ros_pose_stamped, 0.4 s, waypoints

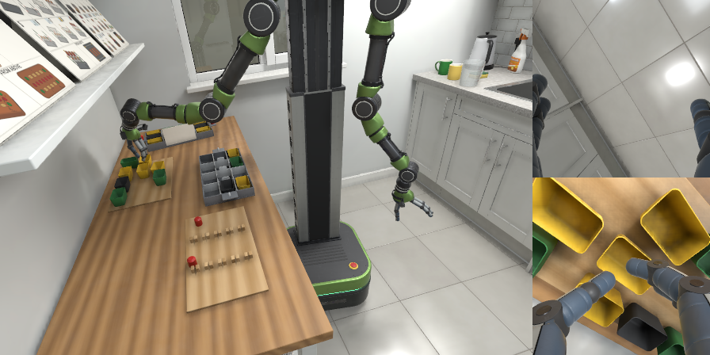R -62 -841 965, 0 1 -100, 60 80 1, 22, tips 0 -14 145, 12 13 146, -12 37 147. L 195 382 597, 29 41 -86, -50 -71 -50, 126, tips 0 75 145, 12 -74 147, -12 -74 147. Base. Camera 1204 -315 1539, -85 3 -53, 10 99 -10
right_pose: {position: {x: -0.0621, y: -0.8406, z: 0.9648}, orientation: {x: -0.313, y: -0.950, z: -0.005, w: 0.002}}
right_gripper: {position: 0.0222}
right_thumb: {thumb_x: 0.0000, thumb_y: -0.0142, thumb_z: 0.1451}
right_index: {index_x: 0.0115, index_y: 0.0129, index_z: 0.1462}
right_middle: {middle_x: -0.0115, middle_y: 0.0373, middle_z: 0.1467}
left_pose: {position: {x: 0.1951, y: 0.3818, z: 0.5967}, orientation: {x: -0.921, y: 0.291, z: -0.077, w: 0.248}}
left_gripper: {position: 0.1261}
left_thumb: {thumb_x: 0.0000, thumb_y: 0.0752, thumb_z: 0.1454}
left_index: {index_x: 0.0115, index_y: -0.0741, index_z: 0.1465}
left_middle: {middle_x: -0.0115, middle_y: -0.0741, middle_z: 0.1465}
base: {forward: 0.0000, left: 0.0000, turn_left: 0.000}

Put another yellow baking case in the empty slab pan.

right_pose: {position: {x: -0.0663, y: -0.8704, z: 0.9455}, orientation: {x: -0.313, y: -0.950, z: 0.001, w: 0.001}}
right_gripper: {position: 0.0225}
right_thumb: {thumb_x: 0.0000, thumb_y: -0.0138, thumb_z: 0.1451}
right_index: {index_x: 0.0115, index_y: 0.0132, index_z: 0.1461}
right_middle: {middle_x: -0.0115, middle_y: 0.0374, middle_z: 0.1466}
left_pose: {position: {x: 0.1953, y: 0.3821, z: 0.5964}, orientation: {x: -0.921, y: 0.291, z: -0.077, w: 0.247}}
base: {forward: -0.0005, left: 0.0002, turn_left: 0.000}
